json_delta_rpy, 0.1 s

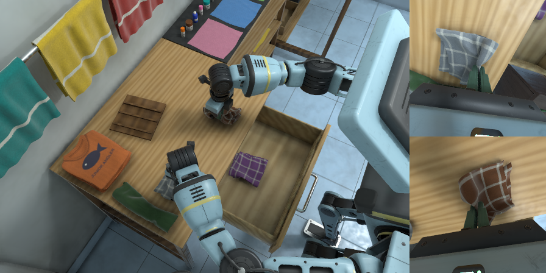R 663 -64 853, -1 0 -100, -8 -100 0, 4. L 631 231 852, 2 -1 -100, -100 -7 -2, 3. Base. Camera 402 492 1811, 24 -41 -88, -88 -48 -2

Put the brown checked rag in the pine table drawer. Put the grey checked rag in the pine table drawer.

{"right": {"position": {"x": -1.0, "y": -2.7, "z": 9.5}}, "left": {"position": {"x": 1.2, "y": 0.0, "z": 9.6}, "rotation": {"roll": 0.0, "pitch": 0.2, "yaw": 0.2}, "grip": 0.04}}
